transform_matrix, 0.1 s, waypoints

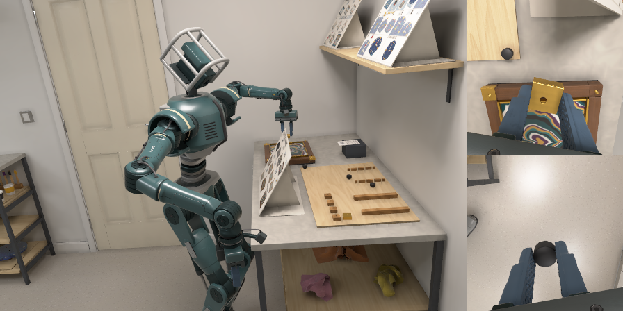R 438 -525 91, 0 0 -100, 59 -81 0, 23. L 250 499 209, 0 -1 -100, -99 -14 0, 31. Base. Camera 892 -1279 770, -46 83 -33, 89 45 -11
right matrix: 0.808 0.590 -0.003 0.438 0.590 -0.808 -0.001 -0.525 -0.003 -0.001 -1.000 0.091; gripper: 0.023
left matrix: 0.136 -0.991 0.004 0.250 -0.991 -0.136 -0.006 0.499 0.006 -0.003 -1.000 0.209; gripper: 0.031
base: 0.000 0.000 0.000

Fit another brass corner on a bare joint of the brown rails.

right matrix: 0.810 0.586 -0.002 0.438 0.586 -0.810 0.003 -0.525 0.000 -0.004 -1.000 0.091; gripper: 0.014
left matrix: 0.136 -0.991 0.002 0.250 -0.991 -0.136 -0.005 0.499 0.006 -0.002 -1.000 0.209; gripper: 0.021
base: 0.008 -0.019 0.196
